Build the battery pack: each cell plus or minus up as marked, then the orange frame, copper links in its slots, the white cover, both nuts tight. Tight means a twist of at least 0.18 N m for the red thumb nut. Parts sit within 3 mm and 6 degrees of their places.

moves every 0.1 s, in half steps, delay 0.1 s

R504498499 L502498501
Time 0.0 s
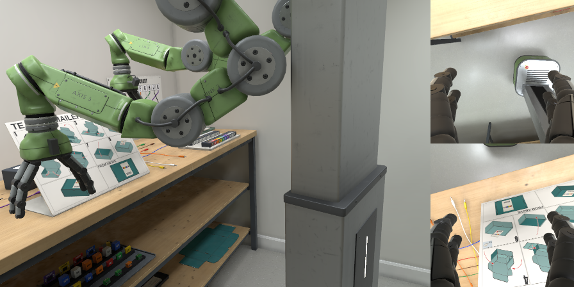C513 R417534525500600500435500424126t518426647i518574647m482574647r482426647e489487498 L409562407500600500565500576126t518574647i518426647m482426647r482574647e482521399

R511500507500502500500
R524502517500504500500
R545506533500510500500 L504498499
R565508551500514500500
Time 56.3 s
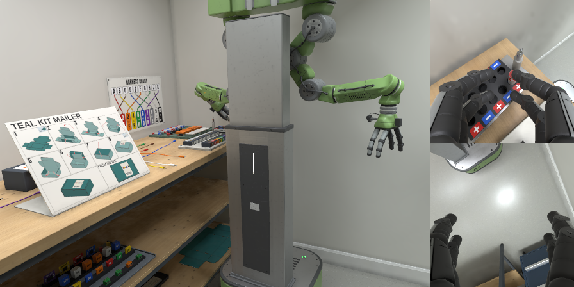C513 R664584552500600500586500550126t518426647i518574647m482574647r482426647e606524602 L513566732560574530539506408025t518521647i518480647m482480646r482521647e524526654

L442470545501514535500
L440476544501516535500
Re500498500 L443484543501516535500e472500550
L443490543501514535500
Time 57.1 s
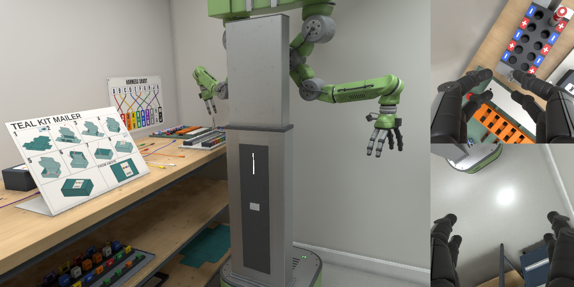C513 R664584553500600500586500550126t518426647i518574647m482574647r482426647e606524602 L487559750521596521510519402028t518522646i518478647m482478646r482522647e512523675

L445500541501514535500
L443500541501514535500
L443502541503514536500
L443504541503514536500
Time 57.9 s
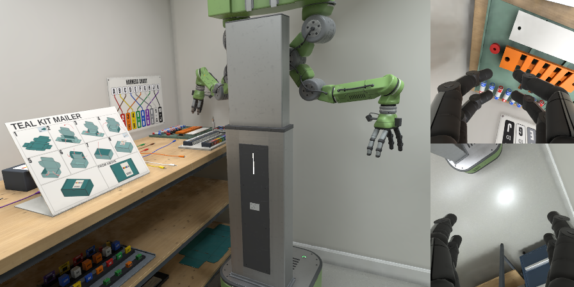C513 R664584553500600500586500550126t518426647i518574647m482574647r482426647e606524602 L459560770472593522477516404028t518522646i518478647m482478646r482522647e508525691

L444524539503514536500
L444532539503514536500
L444542539503514536500
L446550537503514536500
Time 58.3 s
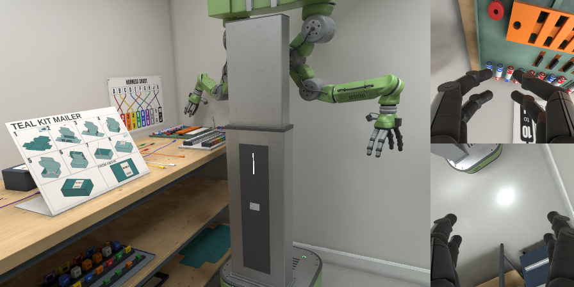C513 R664584553500600500586500550126t518426647i518574647m482574647r482426647e606524602 L447565778454585526464509407028t518522646i518478647m482478646r482522647e507526693

L455548529502514530500
L470536519503510521500
L483522510503506513500
hold
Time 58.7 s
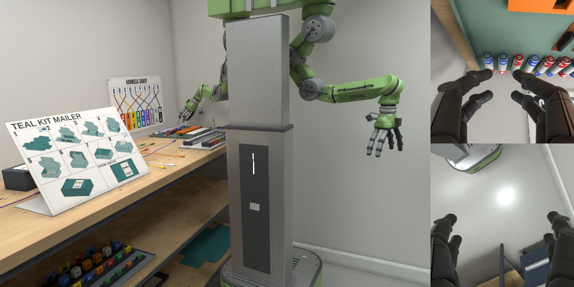C513 R664584553500600500586500550126t518426647i518574647m482574647r482426647e606524602 L437574786440574531455501411028t518522646i518478647m482478646r482522647e506527696

hold
hold
L501498496500500500500
hold
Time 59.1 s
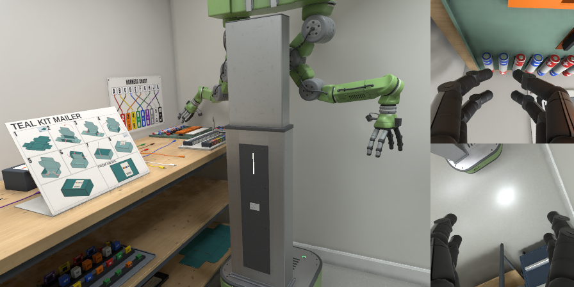C513 R664584553500600500586500550126t518426647i518574647m482574647r482426647e606524602 L436575786439572532454501411028t518522646i518478647m482478646r482522647e506527696

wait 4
L501496496
hold
hold
hold
L501506498
L498516499
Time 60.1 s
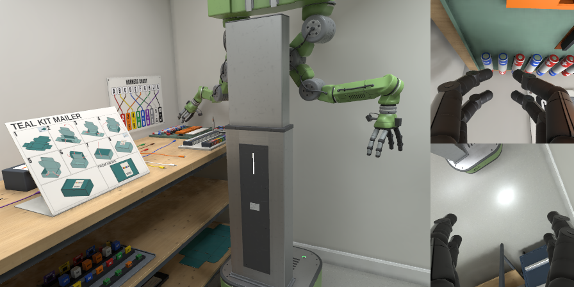C513 R664584553500600500586500550126t518426647i518574647m482574647r482426647e606524602 L436575786439572532454500411028t518522646i518478647m482478646r482522647e506527696

L496528499
L496534499
L496532499
L496524499
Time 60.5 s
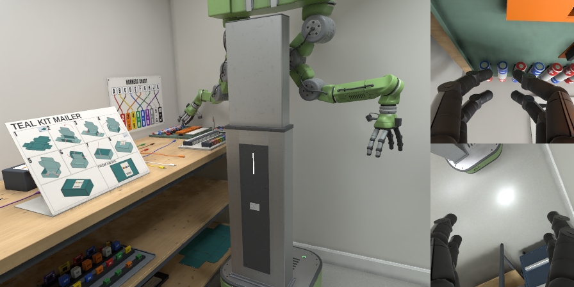C513 R664584553500600500586500550126t518426647i518574647m482574647r482426647e606524602 L435581786439572532454500411028t518522646i518478647m482478646r482522647e506527697

L494516500
L489506503
L484500506
L482500505
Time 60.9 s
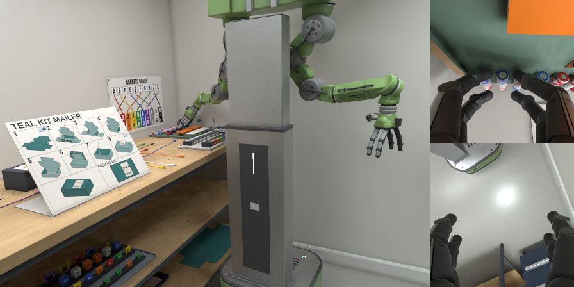C513 R664584553500600500586500550126t518426647i518574647m482574647r482426647e606524602 L433585787439572532454500411028t518522646i518478647m482478646r482522647e504525699

L486498505
L491498504
L498498501
L501500498i500497501
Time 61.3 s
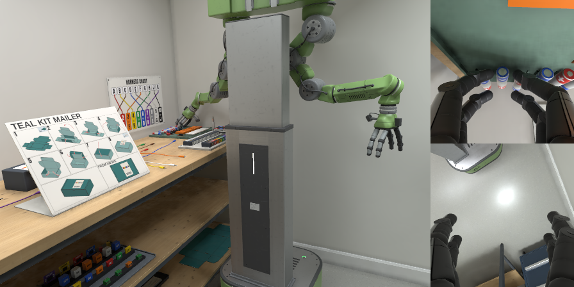C513 R664584553500600500586500550126t518426647i518574647m482574647r482426647e606524602 L431585789439572532454500411026t518522646i518480646m482478646r482522647e502524701

Lt500498500i500500501m500502500r500497500
Lt500496500i500503501m500504500r500495500
Lt500496500r500495500
Lt500501500i500504500m500504500r500495500
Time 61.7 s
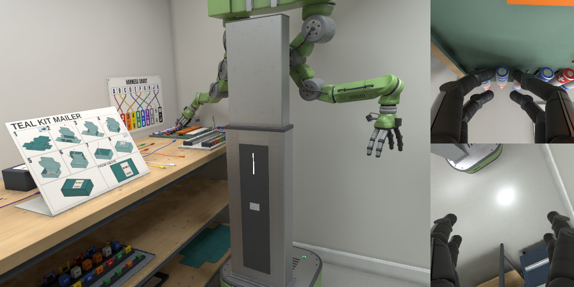C513 R664584553500600500586500550126t518426647i518574647m482574647r482426647e606524602 L431585788439572532454500411023t518521647i518482647m482481646r482518647e502524701

Lt500501500i500505500m500504500r500494500
Li500505500m500504500
Li500505500m500504500r500494500
Li500500499m500505500r500494500
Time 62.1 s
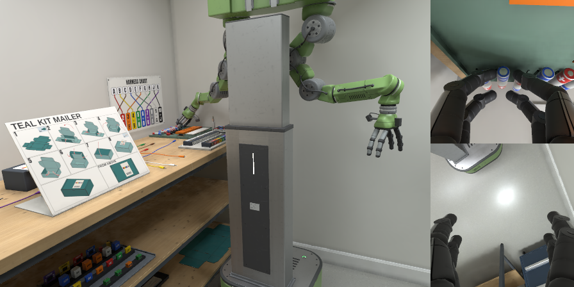C513 R664584553500600500586500550126t518426647i518574647m482574647r482426647e606524602 L431585789439572532454500411021t518522647i518485647m482485646r482513647e502524701

Lr500494499
Lm500505500r500494499
Lm500505500r500495500
Lm500505500
